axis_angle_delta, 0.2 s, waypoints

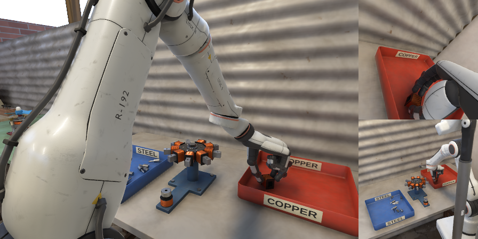R 696 -8 46, 11 -9 -99, 76 -64 14, 34, tips 21 38 176, 34 93 178, 9 94 178, -14 60 80, -31 59 73. Base. Camera 33 -207 414, 71 66 -24, 67 -74 -3

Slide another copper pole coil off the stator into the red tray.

position: 0.0 0.0 0.0; gripper: 3.5; thumb: 0.0 0.0 0.0; index: 0.0 0.2 0.0; middle: 0.0 0.1 0.0; ring: 0.0 -0.4 0.6; little: 0.1 -0.3 0.8
base: 0.0 0.0 0.0
